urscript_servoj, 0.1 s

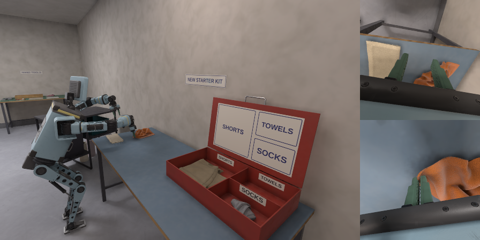R joints 116 15 -89 60 77 -81 64, 682 -123 866, 21 -4 -98, 31 95 3, 5. L joints 140 36 -95 84 97 -90 -42, 607 213 1044, 21 -1 -98, 98 0 21, 48. Torso joints 369. Base. Camera -10 -1946 1561, 56 78 -26, 81 -58 1
servoj([2.0329, 0.2626, -1.5602, 1.0423, 1.3506, -1.4186, 1.1119]) # right
rq_move(245) # right
servoj([2.4414, 0.6306, -1.6608, 1.4737, 1.6861, -1.5636, -0.7334]) # left
rq_move(143) # left
set_torso([0.369])
set_base([0.000, 0.000, 0.0000])

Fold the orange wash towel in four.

servoj([2.0273, 0.3503, -1.5465, 1.1083, 1.3649, -1.4270, 0.9714]) # right
rq_move(240) # right
